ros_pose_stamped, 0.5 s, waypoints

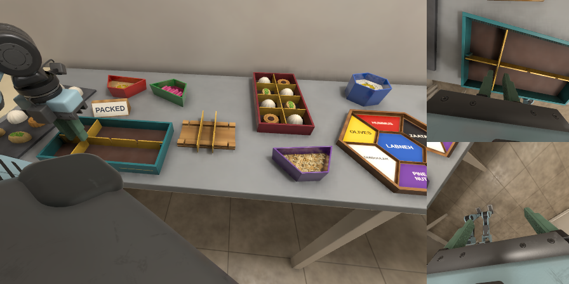R 396 -345 274, 0 0 -100, 0 -100 0, 110. L 269 523 60, 1 0 -100, 50 -86 0, 22. Base. Camera 193 46 405, 55 39 -74, 58 -81 0
right_pose: {position: {x: 0.3963, y: -0.3448, z: 0.2740}, orientation: {x: -1.000, y: 0.000, z: -0.002, w: 0.002}}
right_gripper: {position: 0.1100}
left_pose: {position: {x: 0.2695, y: 0.5232, z: 0.0599}, orientation: {x: -0.966, y: -0.260, z: -0.003, w: 0.001}}
left_gripper: {position: 0.0216}
base: {forward: 0.0000, left: 0.0000, turn_left: 0.000}

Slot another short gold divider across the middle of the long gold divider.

right_pose: {position: {x: 0.3967, y: -0.3452, z: 0.2742}, orientation: {x: -1.000, y: 0.000, z: -0.002, w: 0.002}}
left_pose: {position: {x: 0.3382, y: 0.4500, z: 0.0869}, orientation: {x: -0.965, y: -0.264, z: -0.003, w: 0.001}}
